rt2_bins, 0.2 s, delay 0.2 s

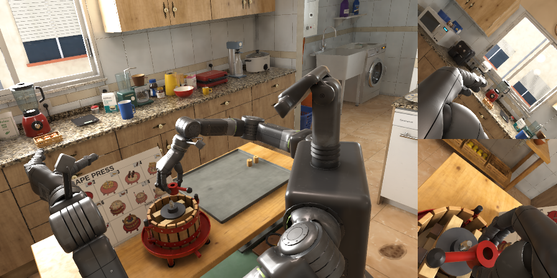R 506 -77 1052, 0 -1 -100, 55 83 0, 26, tips 15 24 124, 24 66 126, 6 65 125, -10 43 56, -22 42 51. L 544 263 1353, 36 -93 2, -92 -36 -16, 96, tips 15 12 123, 21 -106 124, 4 -106 125, -13 -107 122, -28 -104 102. Base. Camera 13 671 1622, 37 -83 -41, -93 -36 -10

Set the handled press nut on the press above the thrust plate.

0 127 131 127 128 128 129 225 128 128 128 128 128 128 128 128 128 128 128 128 128 128 128 128 128 128 128 128 128 0 128 128 128 128 128 128 128 128 128 128 128 128 128 128 128 128 128 128
